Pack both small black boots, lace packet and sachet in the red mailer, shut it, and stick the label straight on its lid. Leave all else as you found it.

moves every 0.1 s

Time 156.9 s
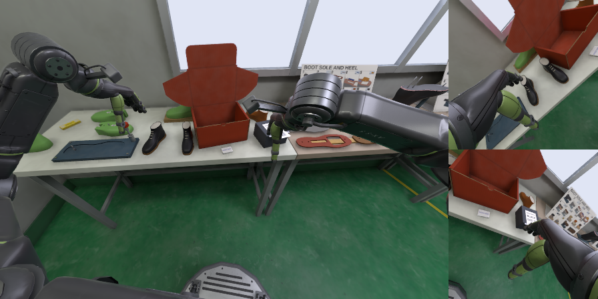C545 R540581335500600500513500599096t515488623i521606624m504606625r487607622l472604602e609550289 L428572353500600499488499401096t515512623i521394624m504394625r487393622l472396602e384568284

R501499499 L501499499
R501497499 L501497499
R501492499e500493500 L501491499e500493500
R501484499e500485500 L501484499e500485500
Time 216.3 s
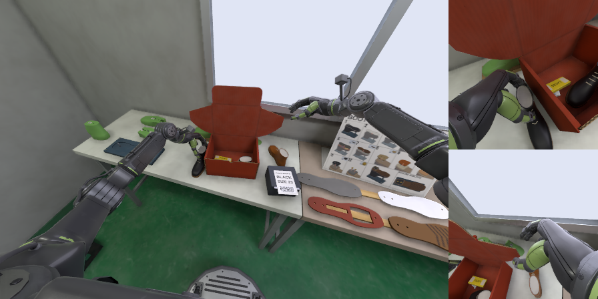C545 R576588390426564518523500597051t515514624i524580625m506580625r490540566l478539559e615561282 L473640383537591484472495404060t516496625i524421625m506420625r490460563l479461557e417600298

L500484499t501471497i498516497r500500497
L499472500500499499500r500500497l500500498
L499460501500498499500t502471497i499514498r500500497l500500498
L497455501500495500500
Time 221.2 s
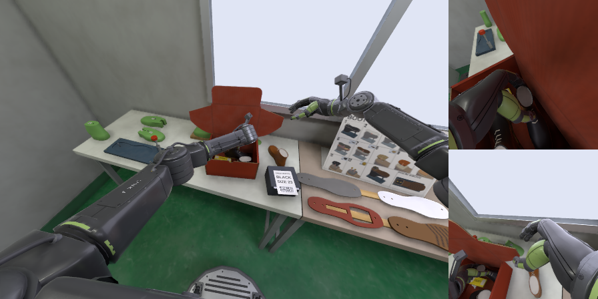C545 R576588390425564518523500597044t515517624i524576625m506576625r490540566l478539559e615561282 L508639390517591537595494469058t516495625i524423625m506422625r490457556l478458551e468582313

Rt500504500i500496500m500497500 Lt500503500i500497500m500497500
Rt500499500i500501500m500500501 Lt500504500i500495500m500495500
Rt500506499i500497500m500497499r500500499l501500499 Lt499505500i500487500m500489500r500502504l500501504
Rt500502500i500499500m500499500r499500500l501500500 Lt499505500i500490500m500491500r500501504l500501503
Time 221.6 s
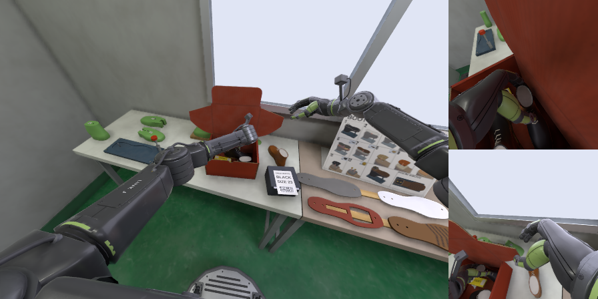C545 R576588390425564518523500597039t515520624i524574625m506573625r490540566l479539559e615561282 L508640390517591537595495469070t516500625i524416626m506415625r490458557l478459552e469582313

Rt500509499i499495500m500495499r500500499l500500499 Lt499501500m500495500r500502507l501502506
Rt500498500i500501500m500501500r500500501l500500501 Lt500496500l500501503
Rt500498500i500501500m500501500 Lt500494500r500500503l500500503
Rt500496501 Lr500500502l500500502
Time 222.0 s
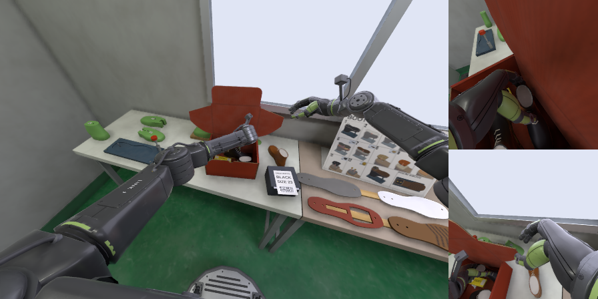C545 R576588390425564518523500597033t515524623i523572625m506571625r490540566l479539559e615561282 L508640390517591537595495469075t515500625i524410625m506410625r490460563l478460557e469582313

Lr500500502
L498497499t499498500
L498488498r500500501l501500501
L499476498r500500501e496486506
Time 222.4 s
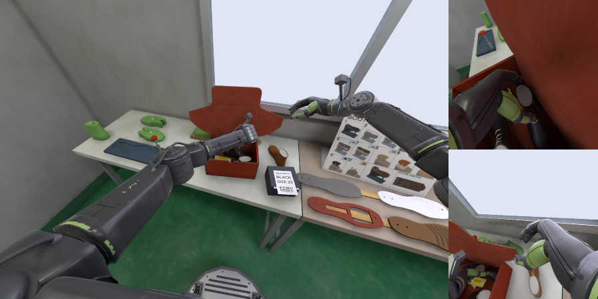C545 R576588390425564518523500597037t515521624i524573625m506572625r490540566l479539560e615561282 L508638390517591537595495469071t515496625i524410625m506410625r490460565l479461559e468582313

L499462499e494477508
L496453499501501500500e489475509
L488451495502506499500
L477453492503511498500
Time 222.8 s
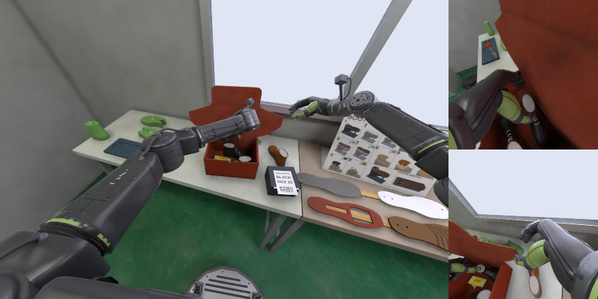C545 R576588390425564518523500597037t515521624i524573625m506572625r490540566l479539560e614561282 L506620390518591538594495466071t515496625i524410625m506410625r490460566l479461559e459572318

L468456490505514497500
L464460489506517497500e434486499
L463465489506518497500e436489493
L463467490506518497500e440496487
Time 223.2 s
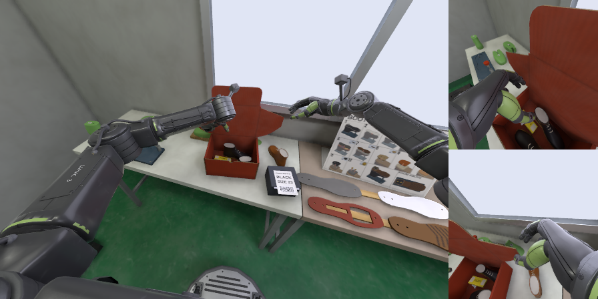C545 R576588390425564518523500597037t515521624i524573625m506572625r490540566l479539560e615561282 L495604386530587539585495447071t515496625i524410625m506410625r490460566l479461559e432567317

L464471491505518497500
L464474491505518496500
L463476492505519495500
L463479494504519495500
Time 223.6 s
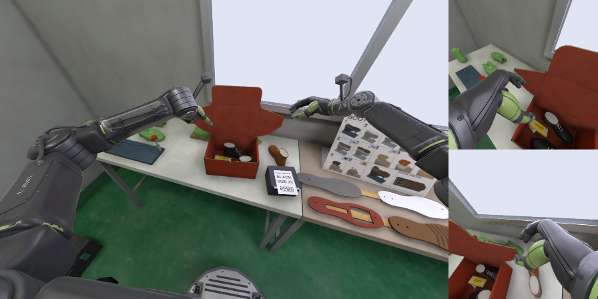C545 R576588390425564518523500597037t515521624i524573625m506572625r490540566l479539560e615561282 L478591381546581535564496423071t515496625i524410625m506410625r490460566l479461559e407566307

R498499500500499500500 L465481497504518495500
R498499501 L468485500504518495500e464495470
L471489506504518494500
L474492513504518494500
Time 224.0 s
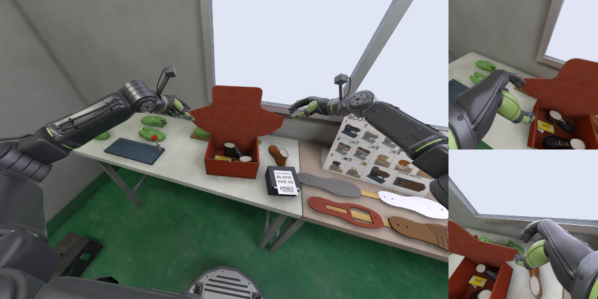C545 R576588391425564517522500597037t515521624i524573625m506572625r490540566l479539560e615561283 L465584382561575525541497409071t515496625i524410625m506410625r490460566l479461559e392564295

L480499521503518494500
L484503529503518494500
L489508535503517494500
L492510537502516495500
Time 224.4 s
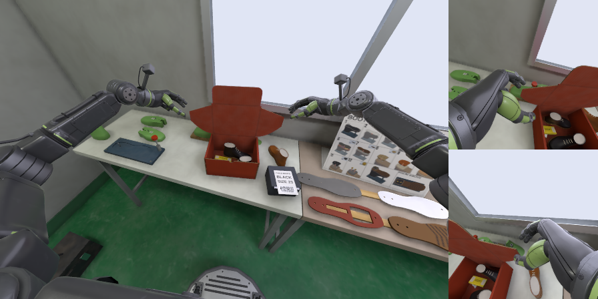C545 R576588391425564517523500597037t515521624i524573625m506572625r490540566l479539560e615561283 L458585391571569512518498402071t515496625i524410625m506410625r490460566l479461559e394567296

L495510532502514496500
L497507524502511496500
L498504514501507498500
R500498498 L499501504501502499500
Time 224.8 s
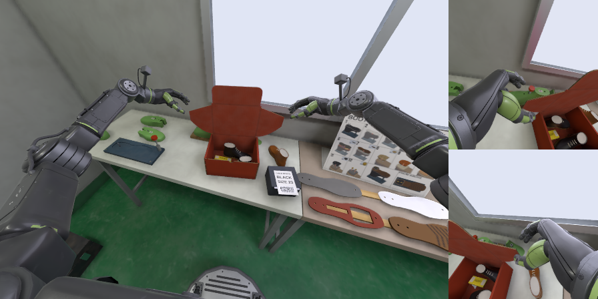C545 R575588391425564517523500597037t515521624i524573625m506572625r490540566l479539560e615561282 L456589404577564499499499400071t515496625i524410625m506410625r490460566l479461559e407570306

hold
hold
hold
hold
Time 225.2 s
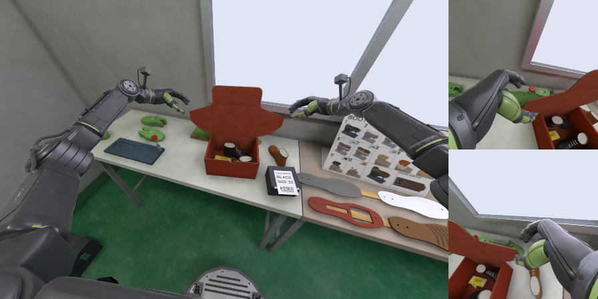C545 R576588391425564517523500597037t515521624i524573625m506572625r490540566l479539560e615561283 L456589405577564499499500400071t515496625i524410625m506410625r490460566l479461559e407570306

R495504501t500505500i500496500m500496500 L505505498t500493500i500508500m500508500
R489509502 L509510497t500489500i500512500m500512500
R485513503500499500500i500496500m500496500 L512513497t500490500i500511500m500512500
R484513503t500503499i500499500m500499500r500500499l500500499 L513513498t500490500i500512500m500512500
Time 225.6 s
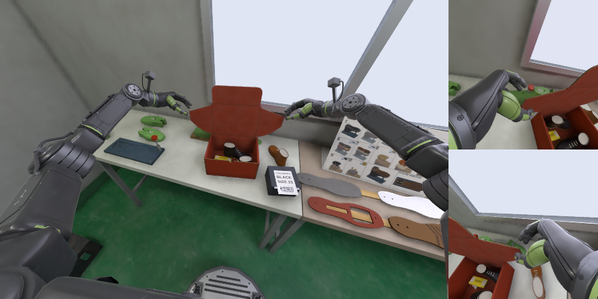C545 R572591392425564517522500597029t515525624i523569625m506569625r490540566l479539560e613563284 L458592404577564499499500400054t515488625i524419626m506419625r490460566l479461559e408572306

R484511502t500508498i500497499m500497499r500500498l500500498 L514511498t500491500i500512500m500511500
R486511501t500502500i500499500m500499500r500500499l500500499 L514510498t500491500i500506500m500505500
R487510501t500507499i500497500m500496499r500500498l500500499 L513509498t500497500i500505500m500504500
R489508501t500496501i500500501m500501501r500500501l500500501 L511508498t500496500
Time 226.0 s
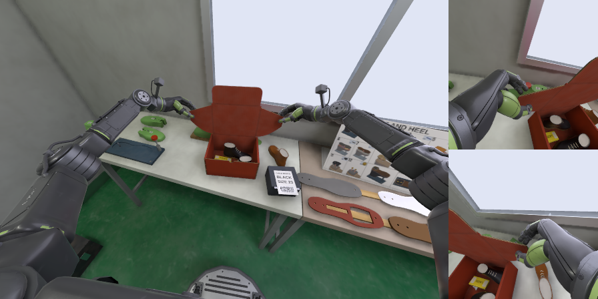C545 R566597393425564517522500598022t515530623i524567625m506567625r490540565l478539559e610566286 L464598404577564499499500400032t515477625i524430626m506430625r490460566l479461559e409575306

R494504500 L506504498t500497499
R498501499 L502500499t501491498i499505499m500504499r500500498l500500499
Lt500498500i499500500m500501500r499500500l500501500
Li500499500r500500501
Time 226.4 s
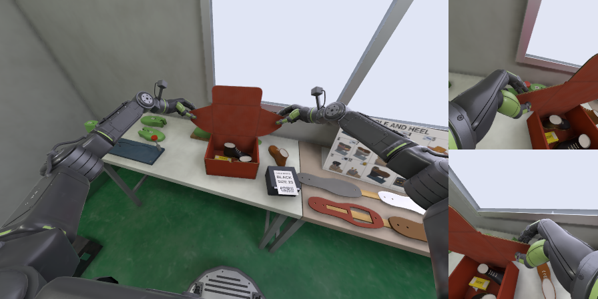C545 R564599394425564517522500598026t515527624i524567626m506567625r490540566l478539559e609566287 L466600404577564499499500400022t515471624i523435625m506434625r490460565l479461559e410576306

Lm500498500r500500501l500500501
Lt500501500
hold
R499498498
hold
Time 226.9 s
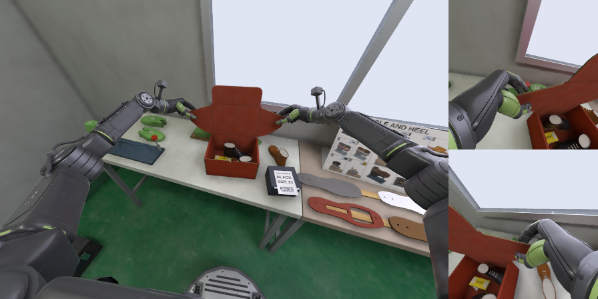C545 R563599394425564517522500598026t515527624i524567626m506567625r490540566l478539559e609566287 L466600404577564499499500400026t515473624i524433625m506432625r490460566l479461560e410576306

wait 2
Rt500504500i500495500m500495500 Lt500495500i500505500m500504500
hold
Rt500504500i500494500m500495500 Lt500495500i500505500m500504500
Rt500504500i500494500m500495500 Lt500496500i500505500m500504500
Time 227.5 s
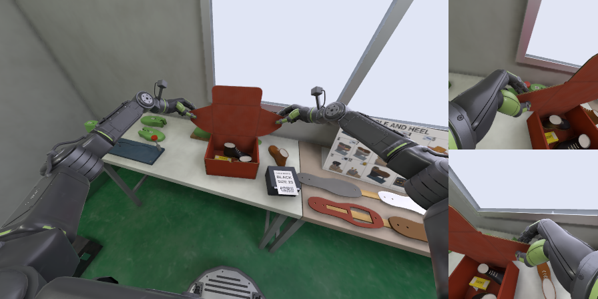C545 R563599394425564517522500598018t515530624i524563626m506563625r490540566l478539559e609566287 L466600404577564499499500400018t515469624i524437625m506436625r490460566l479461560e410576306

Ri500494500m500495500 Lt500496500i500505500m500504500
Rt499503500i500494500m500495500 Lt500496500i500506500m500504500
Rt499504500i500494500m500495500 Lt500496500i500506500m500504500
Ri500494500m500495500 Lt500496500i500506500m500504500
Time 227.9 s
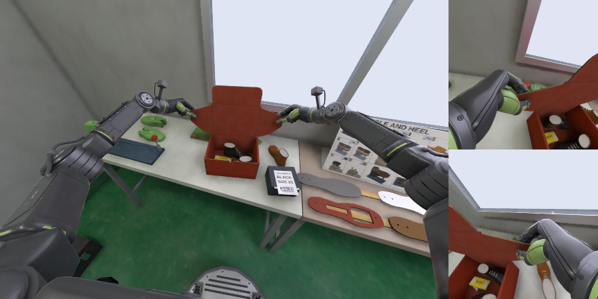C545 R563599394425564517522500598008t515534624i524555626m506557626r490540566l478539559e609566287 L466600404577564499499500400008t515465624i524444626m506441625r490460566l479461560e410576306

Rt500504500m500494499 Lt500496500i500505499m500504500
Rt500504500m500496500 Lt500496500m500504500
R500499496500504500500t500501500i500497499m500499500 L500499496500496501500t500501500i499501500m500504501
R499499492500511499500t501507498i499494498m500497498r500500499l501500499 L499499492500489501500i499501500m500505500e482494490
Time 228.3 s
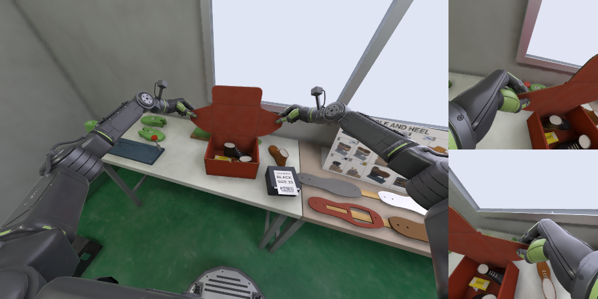C545 R563599393425564518524500597000t515536625i524551626m506553626r490540566l478539559e610565286 L466600404577564501501500400001t515462625i524447626m506446626r490460566l479461560e409576306

R498499489500514499500t502513495i498492497m499494496r500500497l501500497 L499499489500486500500t500492498i499504499m500502499r500500499l500500499
R497499489500513500500t502517493i497491496m499492495 L500498489500486500500t501484495i499507497m500504497r500500497l500500497
R497499490499512501500r500500497l501500497 L501499491500487500500t502479492i498508496m500506495l501500497
R497499490499512501500t502517494i497491497m499491496r500500497e504493496 L501499491500487500500t502482493m499508495r500500497
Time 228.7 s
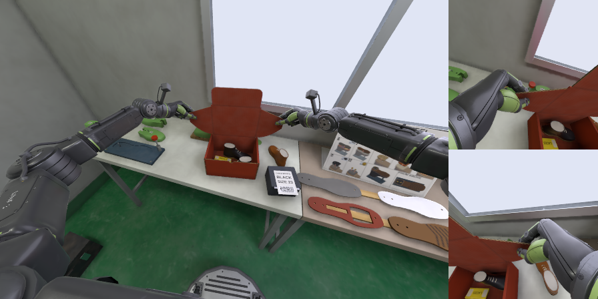C545 R563599390431565532542500591000t514538624i524549625m506553625r490540563l479539556e615555283 L466600401574565516521500402000t515460624i524449625m507445626r490460564l479461557e400572301

R496499489500514501500l500500498e505507496 L502499490500486499500i497509497m499510495r500500497l501499498
R495499488500517501500t503516494m499490495r500500497l500500498e504511497 L502498488500484499500t503484494l501500498
R494499488500519500500 L504499486499482500500r500500497l500500498
R492498488500520500500t504516494r500501497l500501498 L505498486500480500500i498509496m499511494l500500498
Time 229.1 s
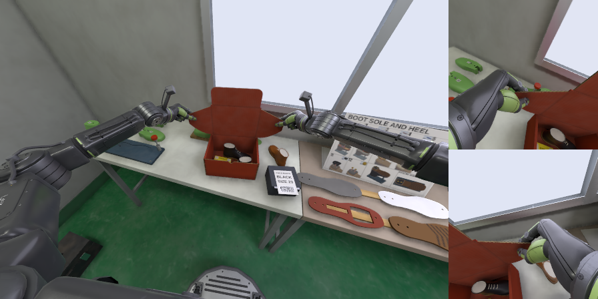C545 R562598386440565547562500578000t513538624i524549625m506553626r490540559l479539554e617558281 L466600396569565533543500410000t514460624i523449626m507444626r490460561l479460555e397573298

R489498487501520500500 L507498485500480499500r500500497l500500498
R486498486501519501500 L510498484500480499500e510507506
R484498486500520501500r499501499l500501499 L512498482500480500500t504484494r500499498l500499498
R483498486500520500500 L515498482500481500500
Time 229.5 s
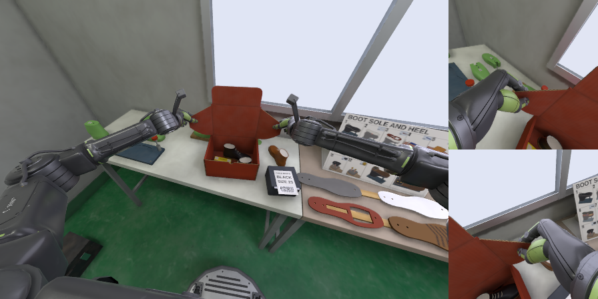C545 R559598382454564562580500560000t514538624i524549625m506553625r490541558l479540552e613561285 L468600392558564550565500424000t514460624i524449626m507445625r490460558l479460553e400577299

R481499487500518500500e477502520 L516499482500482499500
R480500488500516500500r500501499l500501499e475501520 L517499483500483499500t504484494i497510496r499499499l500499499
R479500489499513500500e474503519 L518499484499487500500
R478500491499510500500e475510516 L519499486499490500500
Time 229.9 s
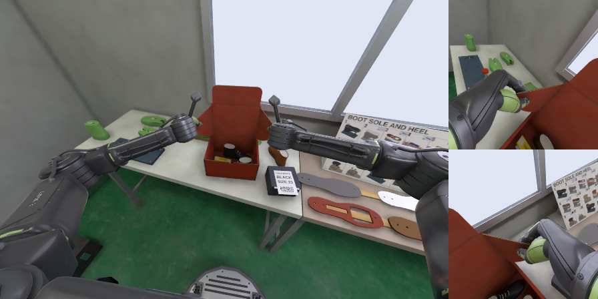C545 R551598377473564572594499535000t515538624i524550626m506551625r490542556l478542551e603562292 L475599385542564564583500445000t516460624i525448626m507447625r490458557l478459551e409580305

R478500493499507500500e477515513 L520500488499493500500i496511495m499508496r500498499
R478500495499505500500i497489496m500493497r500501499e478509512 L521500490499496500500
R478501497 L522501492499498501500
R479502497500501500500t501517494i496488495m500495498 L520502492500498501500i497513495m499505498
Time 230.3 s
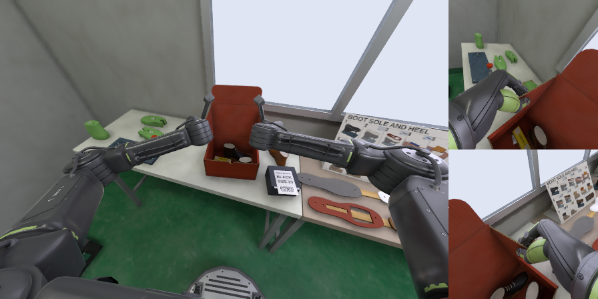C545 R544598375479564574596499528000t516537624i525551626m506549624r490542556l478542551e594565297 L481599381538564567587500451000t517461624i524446626m507448624r490457556l478458551e418582309

R484506493502501500500m500498498 L515506489501499500500i498512496
R488510489503500500500e494517500 L510511487503500499500
R490514486504498500500e498525496 L506514485504501499500t499483494
R492516485505498500500t498519493m500498499e499528494 L504516485504502500500
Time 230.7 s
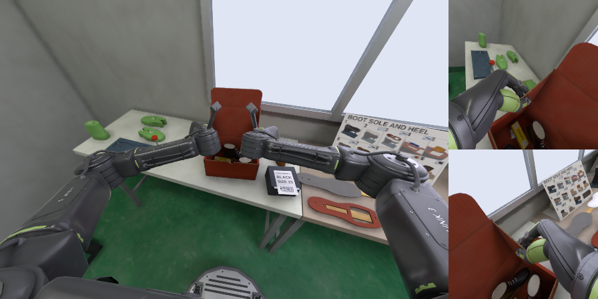C545 R539601372482559578597497524000t517536625i525552626m506549623r490543556l478542551e591572298 L486602377535559573589502455000t519461625i525444627m506448625r490457556l478458551e421586309

R494518486505498499500e500530492 L503519486505503500500
R494519488504497499500e500529491 L502520488505503499500
R495520490504497500500m499499500e501527490 L502520490504502499500e497518490
R496520491503497500500e500526489 L502520491503502500500e499522488
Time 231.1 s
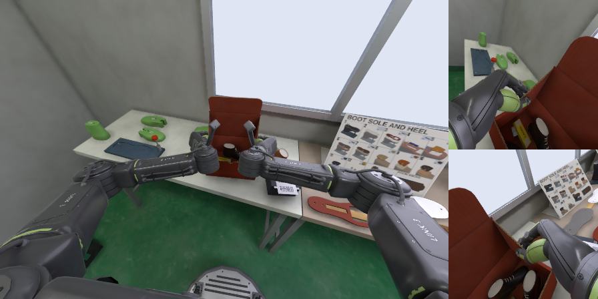C544 R538607367482551584597494524000t517536625i525552626m506549624r490543556l478542551e591584295 L485608372536551578589506455000t518460625i526443627m506448625r490457556l478458551e419591306

R497519492503498499500e500522490 L502519492503502500500t498484494i495516494m499505497e498520487
R498517493503498499500e500518491 L501517493503502500500e498516488
R498516494503497499500e501516491 L501516495503502500500e498515489
R499514495502498499500e501514492 L500514496502502500500e497513490
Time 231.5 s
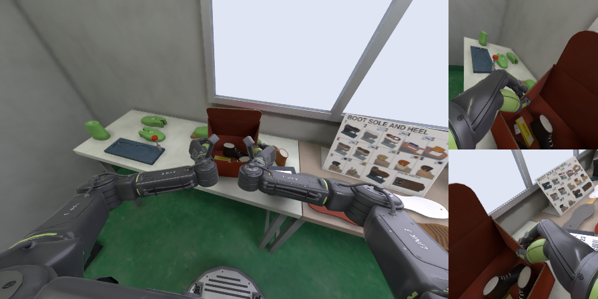C545 R538612364483546587597492524000t516536625i525552626m506549624r490543556l478542551e591592291 L485613370536546581589509455000t518460625i525443627m506448624r490457556l478458551e418599300

R500511497e501512492 L499511497501502500500t498484494m500503498e497510491
R502508498500498500500e502510493 L498508498e496508492
R503506498t498519493e503508493 L497506499e497507492
R502505498e502507494 L497505499499501501500e497506493
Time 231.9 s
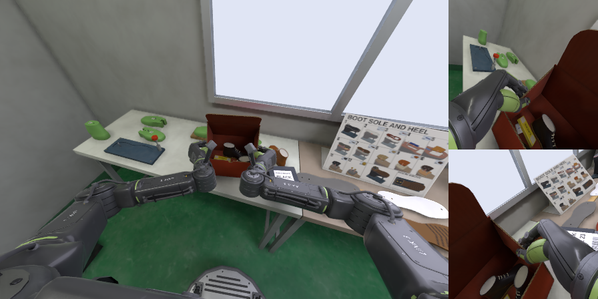C545 R539616363482542589597491524000t515536625i525551626m506549624r490543556l478542551e592596287 L483617369537543582589510455000t517460624i525444627m506448624r490457556l478458551e417603297

L499504499
Rm501500500 Li496517493m500503499
hold
R500502499499499499500
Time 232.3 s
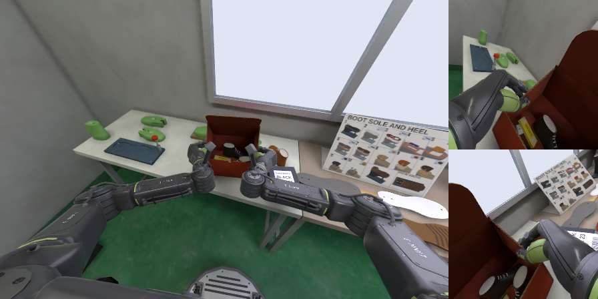C545 R539616363482542589597491524000t515535625i525551626m506549624r490543556l478542551e592597286 L483617369537543582589510455000t517461625i527445627m506448624r490457556l478458551e417604296

hold
Rt499520493m500501501
Rt499513496i497492498
Rt500503499i499498500m500500499 Lt498483494m500501500
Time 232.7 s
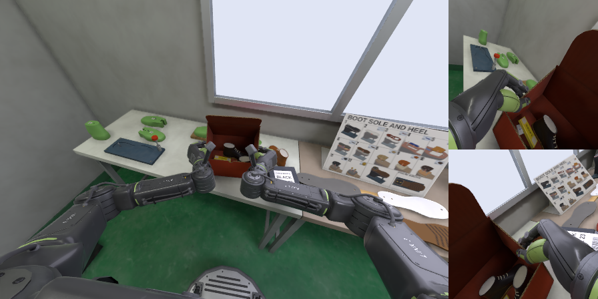C545 R539616363482542589596490525000t515536625i524552626m506550625r490543556l478542551e593597286 L483617369537543582589510455000t517461625i527445627m506449624r490457556l478458551e417604296

Rt500498500i500501500m500501499
Rt500496500i500502500m500503499
Rt499493499i500506500m500509500r500500501l500500501
Rt500486499i499519499m500518501r500499504l501498503
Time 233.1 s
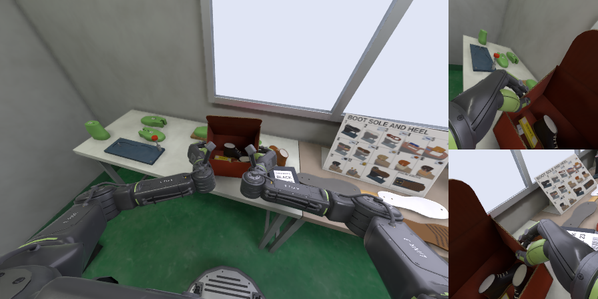C545 R539617363481543588596490525008t515531624i525556627m507553623r490543556l478542551e593597286 L483617368537543582589510455000t517461625i527445627m506448625r490457556l478458551e417604296

Rt500492500i498520498r500497505l501497504 L501501499i493517493
Ri499512498m500510501r500498506l500499503
Rt500501500i500501500r500499503l500500502
Ri500497501r500500502l500500502
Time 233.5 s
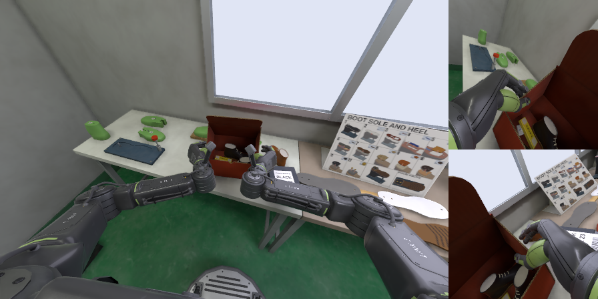C545 R539617363481543588596490525032t515524624i524572625m507569625r490540562l478540555e593597286 L483617368538543582588510454000t517461625i526446627m506448625r490457556l478458551e417604296

R499498497t500501500r500500502
R497493492i500498500l500500502e498507497
R495488484r500500502e497513492
R497484475r500500502l501500502e500512491
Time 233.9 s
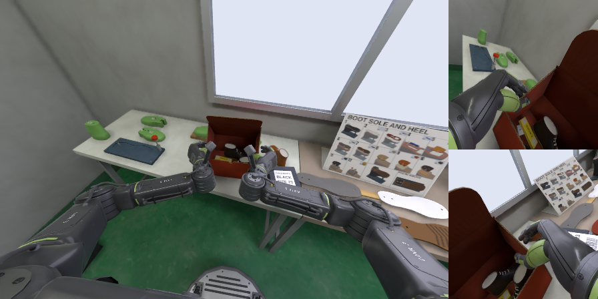C545 R538613358481544588596490526030t515524624i524569626m507569625r490540565l478540558e592600285 L483617368538543582588510454000t517461625i526446627m506448625r490457556l478458551e417604296

R501480471499499499500
R510476476497497497500 Li494517492m500499500
R520472485495494494500l500499501
R530471496492491491500e537471492
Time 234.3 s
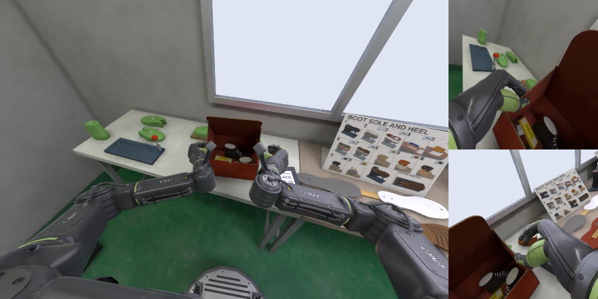C545 R543603350478550584593486533030t515524624i524569626m507569625r490540566l479539559e599598282 L483617369538543582588510454000t515461625i521446626m506447625r490457556l478458551e417604296

R533472504490489490500e539465490 Lm500501500
R531471509490488489500e536464489
R524469510490488489500e528465491
R515465512490488489500e517466498
